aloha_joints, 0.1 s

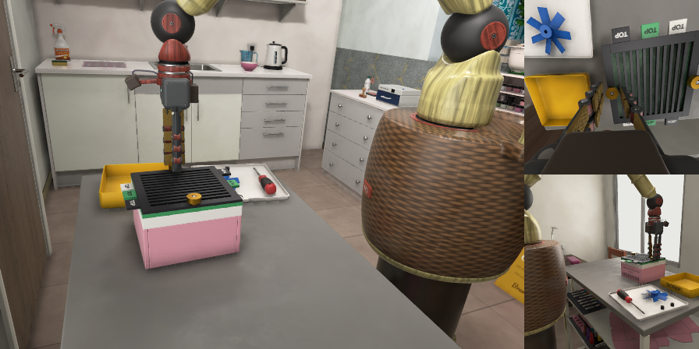R joints -7 32 27 80 0 40 170, 666 80 147, 0 0 -100, -30 95 0, 33. Torso joints 366. Camera 510 848 434, -4 -93 -37, -100 2 7
[-0.124, 0.564, 0.468, 1.400, 0.000, 0.704, 2.964, 0.25, 0.366]

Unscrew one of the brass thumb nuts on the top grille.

[-0.124, 0.562, 0.468, 1.401, 0.001, 0.703, 2.964, 0.14, 0.366]
